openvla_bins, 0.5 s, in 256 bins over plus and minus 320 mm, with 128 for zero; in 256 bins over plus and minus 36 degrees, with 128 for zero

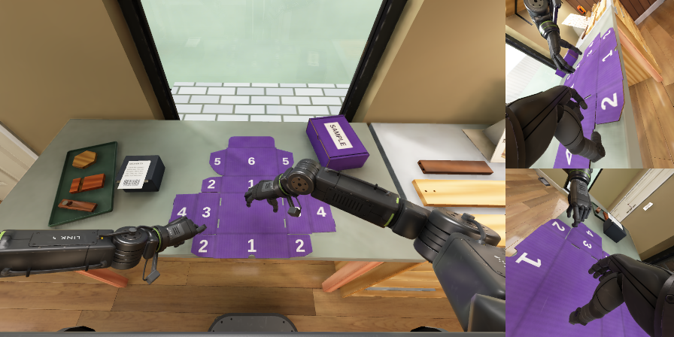R 29 118 672, 0 62 79, -96 -21 16, 70, tips 13 -2 105, 18 81 105, 3 81 105, -10 81 102, -23 79 90. L -182 205 650, 1 40 92, -85 48 -20, 28, tips 13 -11 91, 13 -68 91, 5 -37 63, -8 -34 55, -18 -33 50. Base. Head 0 52. Camera 1519, 0 -61 -79

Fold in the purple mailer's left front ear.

128 129 131 128 128 128 221 128 128 128 128 128 128 128 128 128 128 128 128 128 128 128 128 128 128 128 128 128 91 128 128 128 128 128 128 128 128 128 128 128 128 128 128 128 128 128 128 128 128
